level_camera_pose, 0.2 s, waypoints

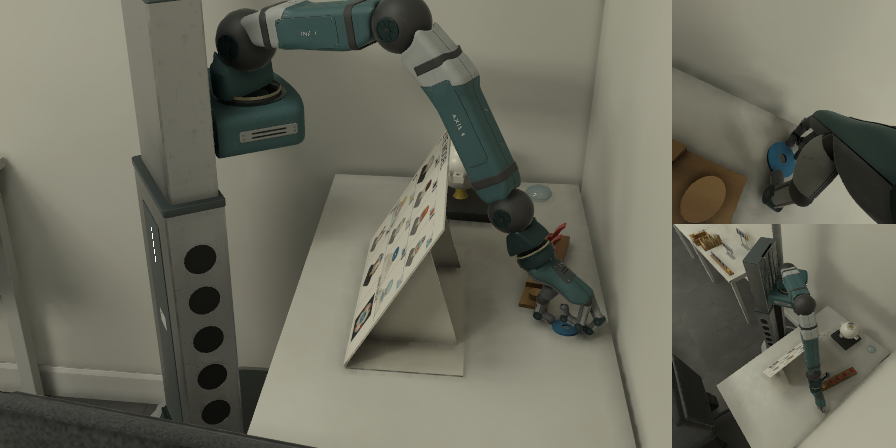R 379 891 1266, -1 100 0, 83 1 -56, 25, tips 16 19 106, 17 75 107, 6 44 68. Base. Camera 887, -1 47 88, 100 2 0
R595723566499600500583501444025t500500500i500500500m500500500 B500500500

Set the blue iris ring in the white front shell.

R595723567499600500583501444010t500504499i500497499m500500498
